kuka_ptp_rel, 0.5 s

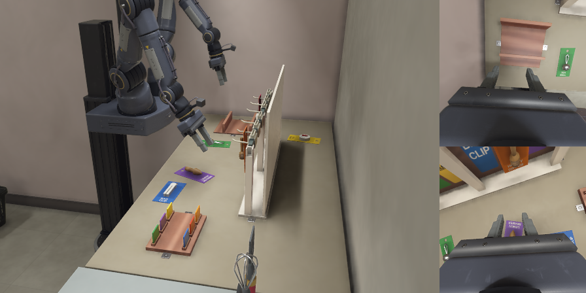R joints 23 24 -11 133 -23 -17 -1, 406 -344 147, 56 -1 -83, -18 -98 -11, 40. L joints 12 3 0 136 -37 26 16, 336 280 222, 26 0 -97, 0 -100 0, 59. Torso joints 567. Base. Camera 732 -1627 717, -20 90 -40, 98 21 0

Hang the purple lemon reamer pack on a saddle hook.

R: PTP_REL {A1 -20.79, A2 5.35, A3 -15.95, A4 -1.26, A5 14.41, A6 17.59, A7 1.40}
